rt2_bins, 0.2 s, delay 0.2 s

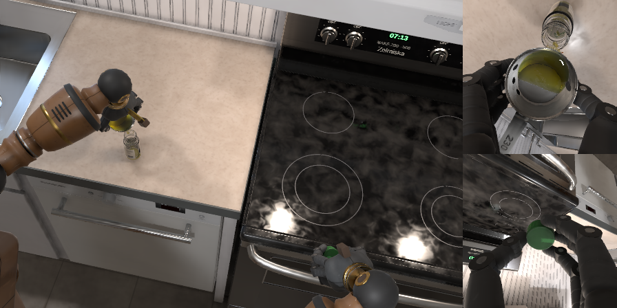R 711 -20 231, 26 54 -80, -96 22 -16, 32, tips 0 -24 145, 23 10 146, 0 25 145, -23 9 146. L 520 613 138, 10 34 -94, -94 -28 -20, 68, tips 0 44 145, 23 -37 146, 0 -41 146, -23 -35 146. Camera 231 -220 1306, 34 41 -84, 83 -56 7

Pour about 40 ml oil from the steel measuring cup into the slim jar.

0 128 127 128 128 128 128 220 128 128 128 128 128 128 128 128 128 128 128 128 129 127 127 128 128 128 147 128 128 128 128 128 128 128 128 128 128 128 128
